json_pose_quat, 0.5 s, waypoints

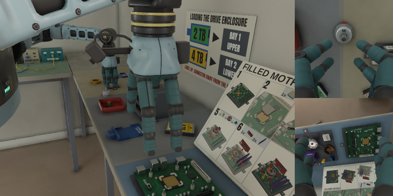R 420 -375 1073, 0 0 -100, 0 100 0, 112, tips 19 -66 131, 19 66 131, -19 66 131, -19 -66 131. L 432 405 881, 0 0 -100, -14 99 0, 38, tips 19 28 131, 19 -27 131, -19 -27 131, -19 27 131. Base. Camera 329 -697 1248, 24 90 -38, 97 -25 2
{"right": {"position": [0.420, -0.375, 1.073], "rotation": [0.001, 0.000, -1.000, 0.000], "gripper": 0.112, "thumb": [0.019, -0.066, 0.131], "index": [0.019, 0.066, 0.131], "middle": [-0.019, 0.066, 0.131], "ring": [-0.019, -0.066, 0.131]}, "left": {"position": [0.432, 0.405, 0.881], "rotation": [0.000, 0.070, -0.998, -0.001], "gripper": 0.038, "thumb": [0.019, 0.028, 0.131], "index": [0.019, -0.027, 0.131], "middle": [-0.019, -0.027, 0.131], "ring": [-0.019, 0.027, 0.131]}, "base": [0.000, 0.000, 0.000]}

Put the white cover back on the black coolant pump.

{"left": {"position": [0.430, 0.404, 0.845], "rotation": [0.001, 0.071, -0.998, 0.000], "gripper": 0.043, "thumb": [0.019, 0.030, 0.131], "index": [0.019, -0.030, 0.131], "middle": [-0.019, -0.029, 0.131], "ring": [-0.019, 0.029, 0.131]}}
